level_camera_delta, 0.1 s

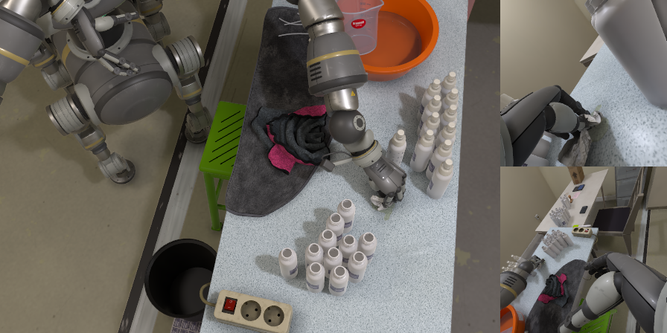R -295 886 687, 80 55 25, -4 46 -89, 81, tips 13 -10 103, 18 89 104, 3 90 105, -11 90 102, -24 88 86. L 182 1221 490, 16 98 -15, -68 22 70, 0, tips 11 -39 105, 20 -42 106, 2 -41 106, -11 -38 102, -23 -40 92. Camera 1234, -8 90 43, 100 9 0

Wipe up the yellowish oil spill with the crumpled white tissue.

R501500500 L500502488500500500500t504477489i496515493m502507496r500500500l500500500
